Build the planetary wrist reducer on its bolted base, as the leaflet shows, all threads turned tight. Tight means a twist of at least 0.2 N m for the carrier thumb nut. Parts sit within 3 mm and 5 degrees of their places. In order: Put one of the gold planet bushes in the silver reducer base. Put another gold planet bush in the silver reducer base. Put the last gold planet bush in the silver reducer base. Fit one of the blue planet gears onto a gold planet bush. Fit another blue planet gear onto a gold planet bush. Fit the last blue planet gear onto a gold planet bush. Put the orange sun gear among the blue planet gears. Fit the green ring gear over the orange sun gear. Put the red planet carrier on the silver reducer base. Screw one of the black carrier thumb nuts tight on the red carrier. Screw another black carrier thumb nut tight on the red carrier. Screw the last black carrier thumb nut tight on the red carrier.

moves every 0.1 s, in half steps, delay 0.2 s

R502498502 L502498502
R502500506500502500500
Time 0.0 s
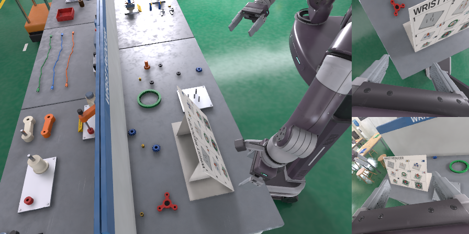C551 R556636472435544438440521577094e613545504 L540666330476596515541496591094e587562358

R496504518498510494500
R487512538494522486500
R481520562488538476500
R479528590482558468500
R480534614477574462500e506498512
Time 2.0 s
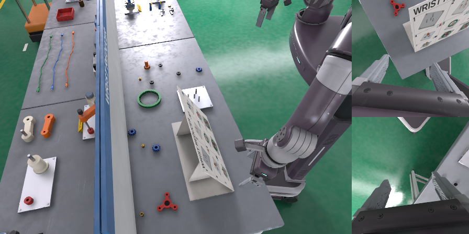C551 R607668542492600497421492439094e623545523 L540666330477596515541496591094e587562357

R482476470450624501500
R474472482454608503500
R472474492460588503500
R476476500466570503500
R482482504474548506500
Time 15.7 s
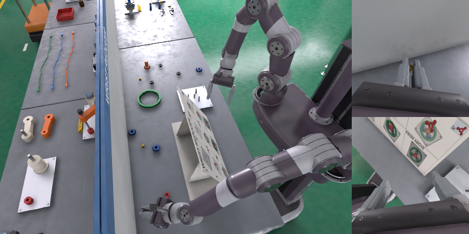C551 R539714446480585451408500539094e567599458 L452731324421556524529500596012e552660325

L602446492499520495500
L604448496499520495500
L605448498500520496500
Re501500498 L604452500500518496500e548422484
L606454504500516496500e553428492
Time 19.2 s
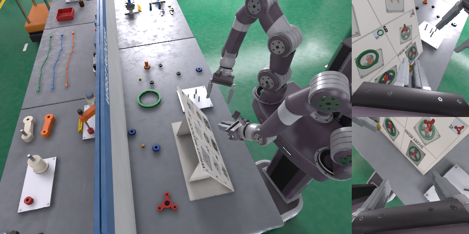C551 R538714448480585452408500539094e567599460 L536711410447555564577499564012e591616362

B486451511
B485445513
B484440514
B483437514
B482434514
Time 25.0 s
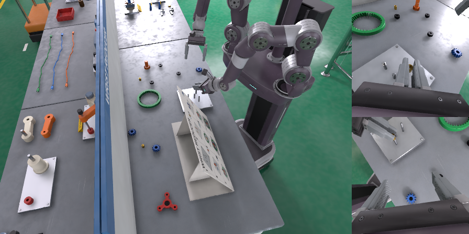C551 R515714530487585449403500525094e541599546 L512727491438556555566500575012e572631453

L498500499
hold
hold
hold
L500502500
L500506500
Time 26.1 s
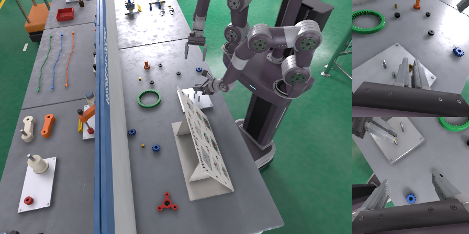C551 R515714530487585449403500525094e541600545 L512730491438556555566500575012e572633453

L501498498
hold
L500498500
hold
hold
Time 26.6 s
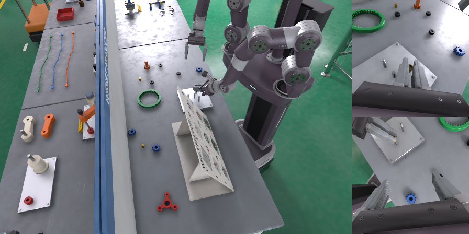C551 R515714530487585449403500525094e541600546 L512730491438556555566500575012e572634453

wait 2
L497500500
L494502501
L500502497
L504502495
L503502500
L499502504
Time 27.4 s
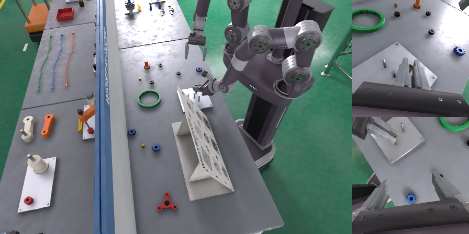C551 R515714530487585449403500525094e541600546 L512730491438556555566500575012e572634453

L497500500
L498500493
L502500497
L506502502
L503502502
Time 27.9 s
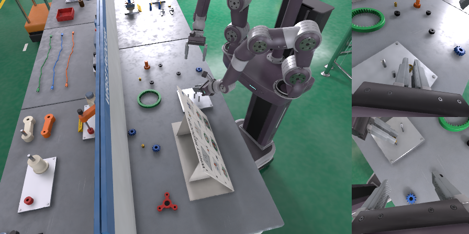C551 R515714530487585449403500525094e541600546 L512731491438556555567499575012e572634453

L500502500
hold
hold
hold
hold
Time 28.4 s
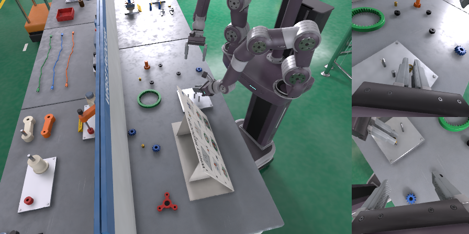C551 R515714530487585449403500525094e541600546 L512732491438556555566500575012e572635453

L500500500
L501504498
L501508498
L501508498
L501508498
L501508498
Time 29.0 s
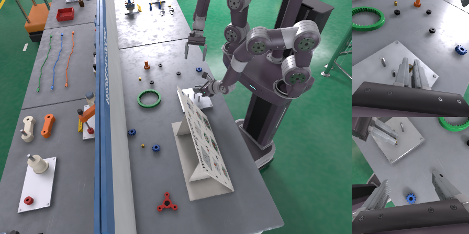C551 R515714530487585449403500525094e541600546 L512733491438556555566500575012e571636453

L501510498
L501510498
L501508498
L500508500
L500508500
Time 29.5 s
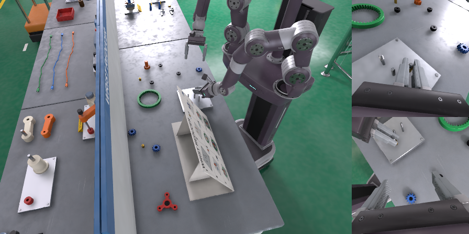C551 R515714530487585449403500525094e541600546 L512736491438556555566500575012e570638454

L500508500
L501508498
L501498498
hold
hold
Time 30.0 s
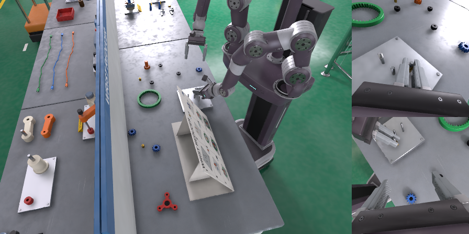C551 R515714530487585449403500525094e541600546 L512737491437555555566500575012e569640454

hold
hold
hold
L500500500500500500510
hold
L501498498
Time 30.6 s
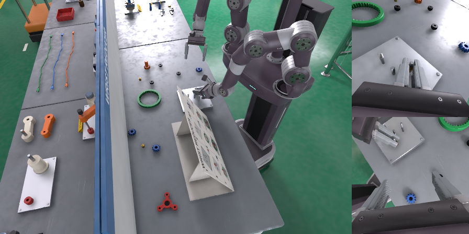C551 R515714530487585449403500525094e541600546 L512737491438556555566500575012e569639454

hold
hold
L503502500
hold
L501500498500500500497
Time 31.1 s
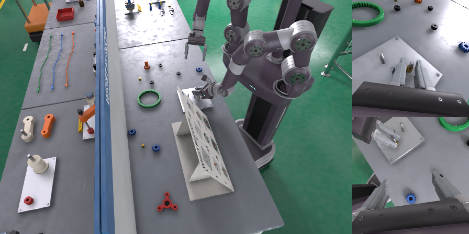C551 R515714530487585449403500525094e541600546 L512737491438556555566500575022e569639454

L501500498500500500497
hold
hold
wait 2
R484494498500504500460 L501478498
R461488497499508502460 L502458497
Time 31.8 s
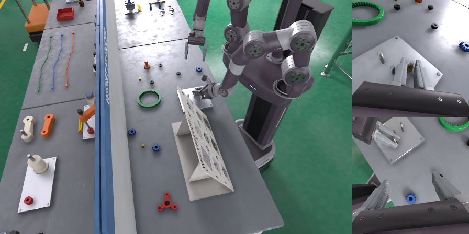C551 R515714530487585449403500525094e541600546 L512738491438556555566500575019e569640454

R434490496499510502460 L506448487498496499500
R413498494496514502478 L510448472497492498500
R398504493496518502500 L520450447497490495500
R393506494498520503500 L531458420497486495540
R390508494496520505500e470514499 L539466403495484493540e535450456
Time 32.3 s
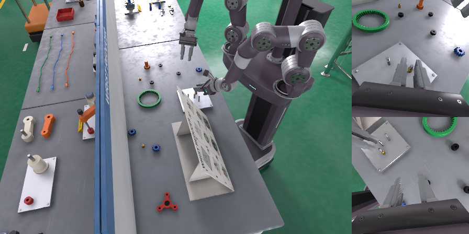C551 R499713529482584449406501534035e536601545 L514726487437558552563500577019e574630452

R391512492496518505500e444536499 L541474397496484492540e522452456
R390516494495518503500e464520500 L542480396496484492536e513456452
R388518495496520505500e473524499 L541486394493484492500e507462449
R391522495496520505500e478528495 L544492394493484492500e511470448
R391522495496520505500 L545492393496482492500
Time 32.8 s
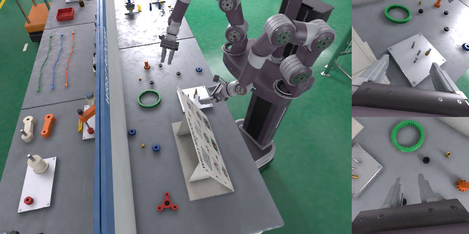C551 R469717528473582450413501549035e522609544 L524719461434563540552499585094e582617441

R393528496496520505500 L542498396496482492500
R396532496496520505500 L540502402496484492500
R400536497496520505500 L534506419496488492500
R410538497498518506500 L525508443497492495500
R432538499499514504500 L513506467
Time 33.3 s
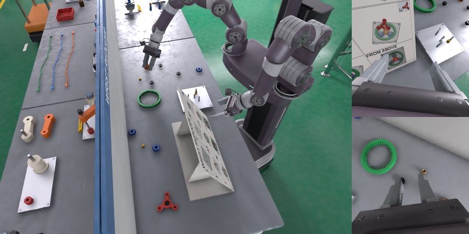C551 R441725527463580453422501563035e508624542 L535718434434569528539499592094e587611427

R457534499499510504500 L507502488498496499500
R482518501500508503500 L504500498500498500500
R496504502
hold
hold
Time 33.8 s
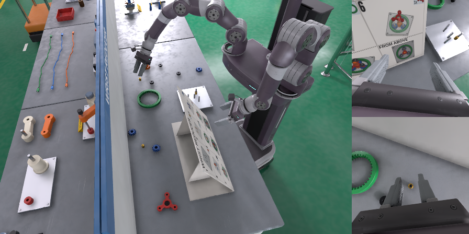C551 R427734527457579456429500570035e499637541 L537719428434571526536500593094e589611423

Re488492506
Re488492506
hold
hold
R502512497
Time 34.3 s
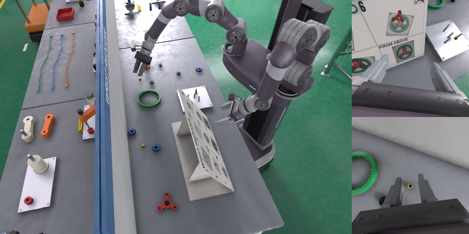C551 R427734527457579457429500571035e499637541 L537719428434571526536500593094e589612423

R505528494499498502500
R506534492
R505530494
R504522495
R502514497
R503508500
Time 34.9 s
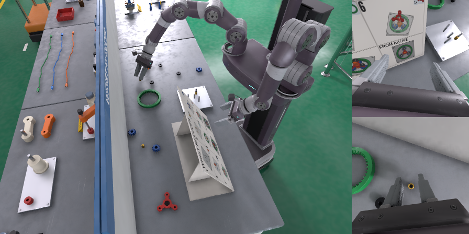C551 R428740525457579456429500570035e497642541 L537719428434571526536500593094e589612423

hold
hold
R501498498500500500464
hold
hold
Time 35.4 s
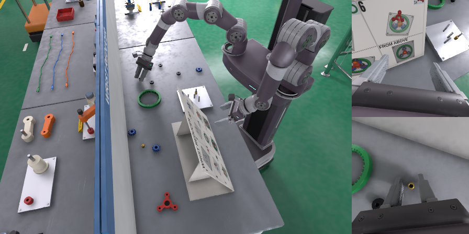C551 R428743525457579456429500570035e497644541 L537719428434571526536500593094e589612423

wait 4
R503496500
R506496499
hold
R503496500
hold
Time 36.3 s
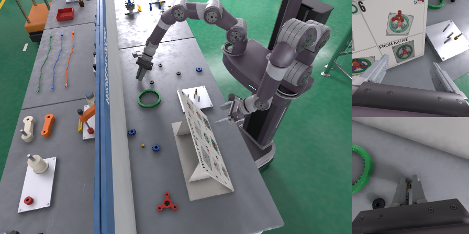C551 R428743525457579456429500570012e497644541 L537719428434571526536500593094e589612423

hold
R504478498
R508460496500496500500
R524448486500488500500
R544444474500480500500
R566446458500476500500
R585454448500472500500
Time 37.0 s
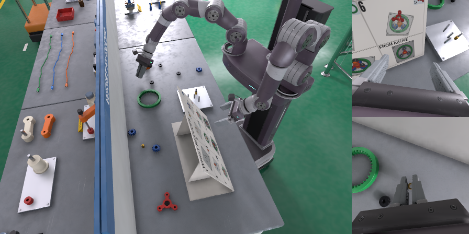C551 R430736524458579454426500567012e499638541 L537719428434571526536500593094e589612423

R593464444500470497500
R595472442500470497500
R596478441498470499500
R599482441498470499500
R599486441498470499500
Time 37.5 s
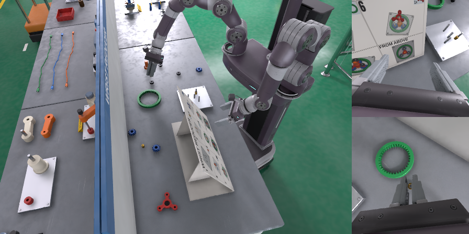C551 R451725511470579446412499548012e508623536 L537719428434571526536500593094e589612423

R599488441498470499500
R597492442501470498500
R599494443501470498500
R599496443498470499500
R600498442498470499500
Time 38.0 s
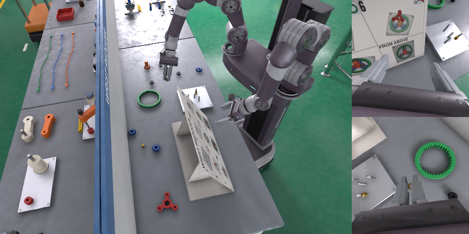C551 R476722496485579440403499524012e517615529 L537719428434571526536500593094e589612423

R600502442498472499500
R598504445498472499500
R595508448498472499500
R590512452498472499500
R572516461498478499500
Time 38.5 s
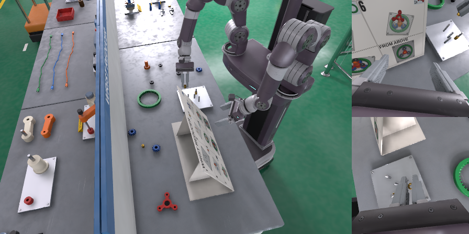C551 R501722481501579438400499498012e525611520 L537719428434571526536500593094e589612423

R551516472500484500500
R527510486
hold
hold
hold
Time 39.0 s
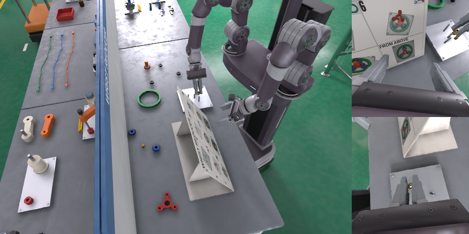C551 R517726472511579440402500481012e529613513 L537719428434571526536500593094e589612423

hold
hold
hold
R500500500
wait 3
R504498501
R507498498
R509500495
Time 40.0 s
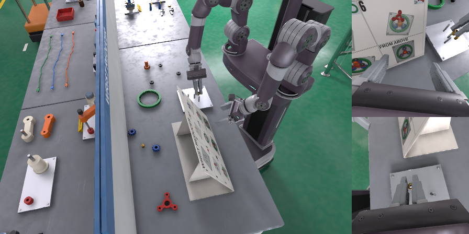C551 R517726472511579439402500481012e528613513 L537719428434570526536500593094e589612423

R507502495
R504506498
R502510501
R502512501
R502510501
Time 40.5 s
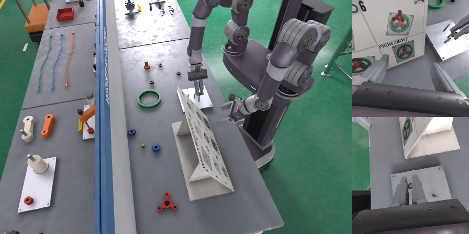C551 R519727471511579439402500481012e529614512 L537719428434570526536500593094e589612423

R500510500
R502510501
R502510501
R502510501
R503510500
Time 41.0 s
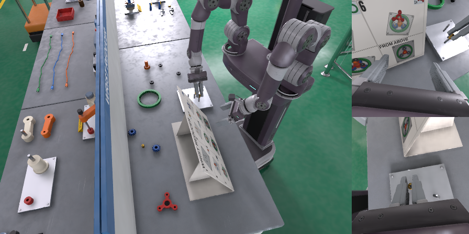C551 R519730471511579439402500481012e527617511 L537719428434570526536500593094e589612423

R502510501
R502510501
R502498501
hold
hold
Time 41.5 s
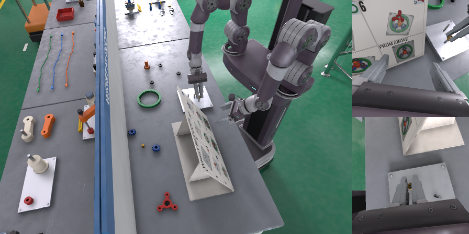C551 R519732471511579439402499481012e526619511 L537719428434570526536500593094e589612423

hold
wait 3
R502500497
R503500493
R506502499
R505502507498498499500
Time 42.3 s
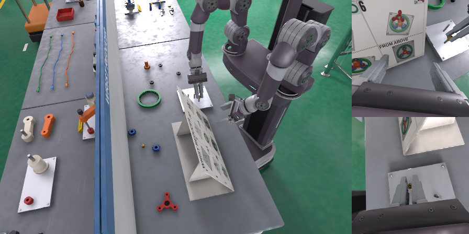C551 R518732471511579440402500482012e526619511 L537719428434570526536500593094e589612423

R500500503
R497502498
R502500497
R508500499
R503500502
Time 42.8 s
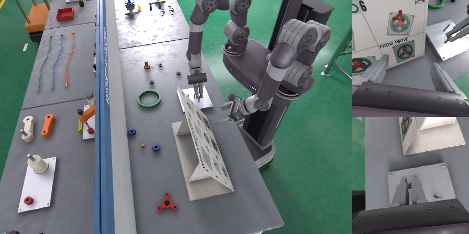C551 R518733471512579440402500481012e525619511 L537719428434570526536500593094e589612423

R499502504
R499502502
R501500498
hold
R503498500
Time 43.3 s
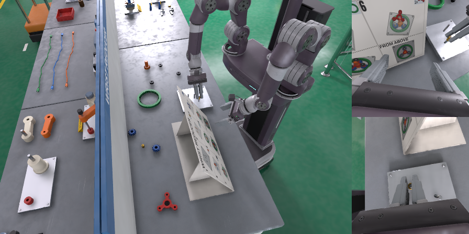C551 R518733471512578439402500481012e525620511 L537719428434570526536500593094e589612423

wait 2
R503500500
R503504500
R503508500
R503510500
R503510500
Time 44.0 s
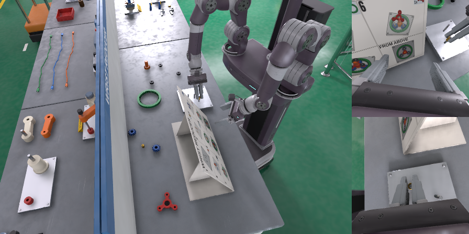C551 R519734471512579439402500481012e525620511 L537719428434570526536500593094e589612423

R503510500
R503508500
R503508500
R503510500
R503510500
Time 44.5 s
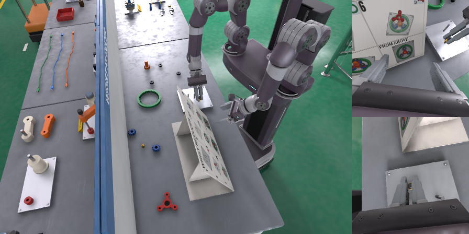C551 R519736471512579439402500481012e524623510 L537719428434571526536500593094e589612423

R503508500
R503508500
R503506500
R503498500
hold
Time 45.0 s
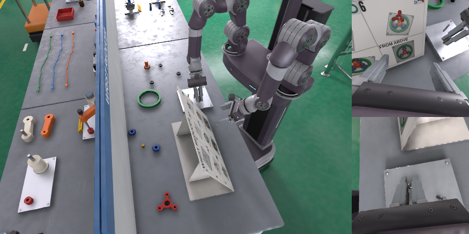C551 R519739471512578439402500481012e523625510 L537719428434570526536500593094e589612423

hold
hold
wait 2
R503498500500500500510
R503498500500500500507
hold
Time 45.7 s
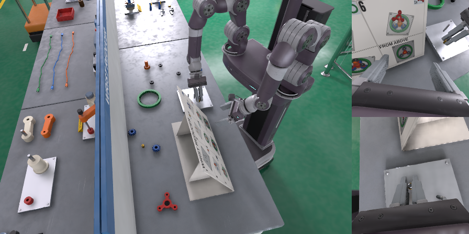C551 R519739471512579439402500481012e523625510 L537719428434571526536500593094e589612423

hold
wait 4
R502480501
R500460500
R498442499500502500500
R493434497498504499500
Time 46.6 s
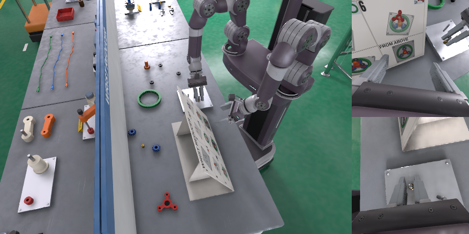C551 R519737471512579439402500481019e523623510 L537719428434571526536500593094e589612423

R470434486497506500500
R448442476497508500516
R425456466498510499500
R413468459497510498500
R407476454496512499500
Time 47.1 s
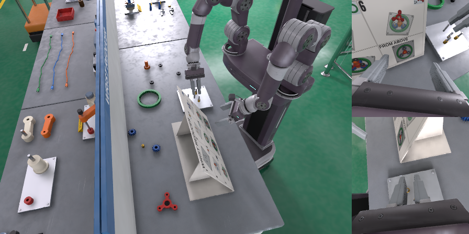C551 R512721468509578438401499485028e530611512 L537719428434570526536500593094e589612423

R405484452496512502500
R406490451496512502500
R408494449496512502500
R407498446496512502500
R411502444496512502500
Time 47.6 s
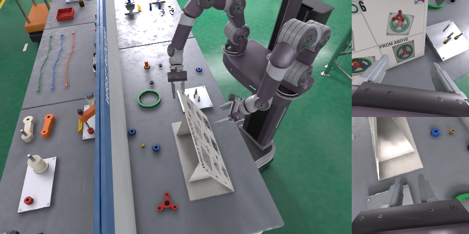C551 R488716456504577436400501495035e521613507 L537719428434570526536500593094e589612423

R412506440496514502500
R415508437496514502500
R419512435498512503500
R421516432498512503500
R426520426496514502500
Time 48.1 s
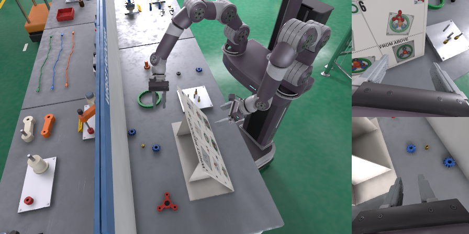C551 R464718440497575434400501506035e510625499 L537719428434571526536500593094e589612423

R433524424495514503500
R445530418495512503500
R459534414495512503500
R477538410496512502500
R495538414496512502500
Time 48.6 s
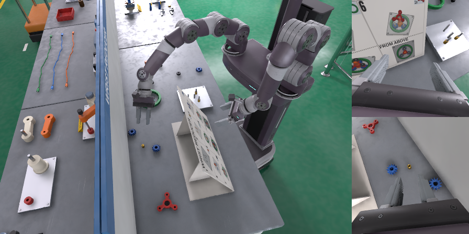C551 R445724420490574433401501516035e502644488 L537719428434571526536500593094e589611423

R508532432496510502500
R515522453498508503500
R512510476498504503500
hold
hold
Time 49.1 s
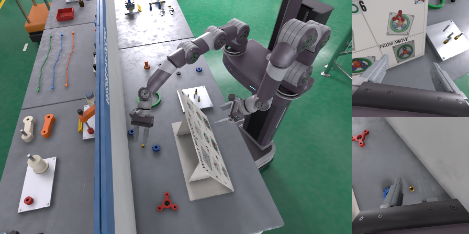C551 R443733401483573433403500525035e504662477 L537719428434571526536500593094e589611423

hold
R502498501
R502500501
R501514506
R501526511
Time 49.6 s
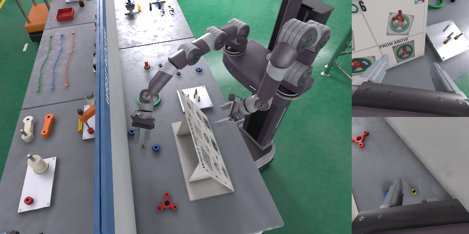C551 R443734399482572433403500525035e504663477 L537719428434570526536500593094e589612423

R503532512
R503530512
R501524508
R502516504
R503508502
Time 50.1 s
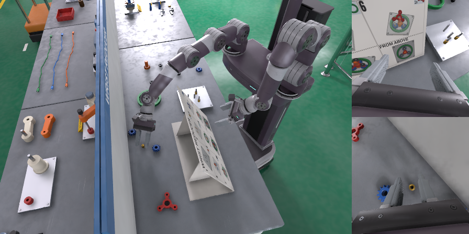C551 R444741402482572433403500525035e504667478 L537719428434570526536500593094e589612423

R502502501
hold
hold
hold
R502498501500500500464
hold
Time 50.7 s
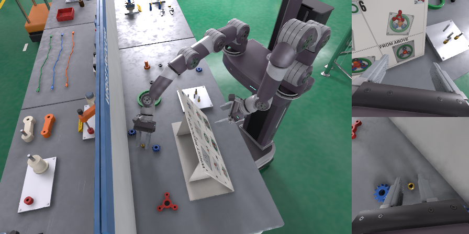C551 R444743402482572433403500525035e504670478 L537719428434570526536500593094e589612423

hold
hold
R503498502
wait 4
R502498504
hold
hold
